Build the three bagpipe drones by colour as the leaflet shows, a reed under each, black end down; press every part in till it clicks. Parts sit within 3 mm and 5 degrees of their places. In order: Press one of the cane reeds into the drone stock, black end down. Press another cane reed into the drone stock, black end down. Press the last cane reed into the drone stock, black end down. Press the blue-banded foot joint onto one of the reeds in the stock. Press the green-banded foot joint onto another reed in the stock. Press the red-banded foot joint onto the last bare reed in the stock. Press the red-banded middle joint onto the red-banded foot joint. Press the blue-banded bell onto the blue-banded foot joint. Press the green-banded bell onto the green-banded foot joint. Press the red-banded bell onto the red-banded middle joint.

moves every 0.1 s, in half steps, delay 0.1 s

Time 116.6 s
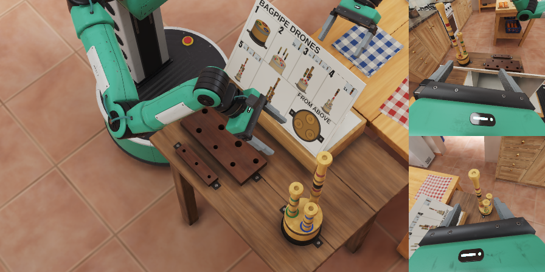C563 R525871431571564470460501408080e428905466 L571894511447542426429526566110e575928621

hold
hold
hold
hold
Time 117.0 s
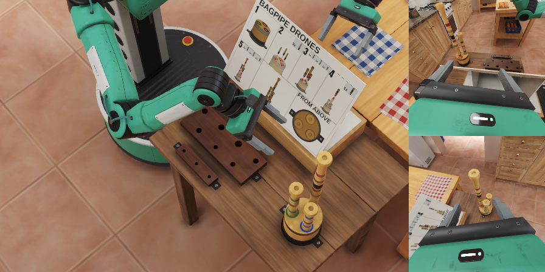C563 R525871431571564470460501408080e428905466 L571894511447542426429526566110e575928621

done
